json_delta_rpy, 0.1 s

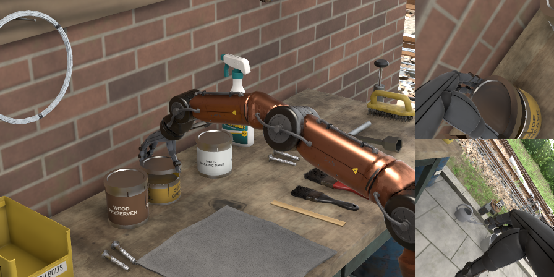R 551 106 143, 0 0 -100, 100 0 0, 81, tips 13 -10 103, 18 89 104, 3 90 105, -11 90 102. L 90 895 91, -5 1 -100, -6 -100 -1, 81, tips 13 20 98, 18 -95 101, 3 -95 102, -11 -92 101. Camera -1035 -236 874, 69 60 -41, 65 -76 -2

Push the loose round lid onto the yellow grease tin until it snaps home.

{}
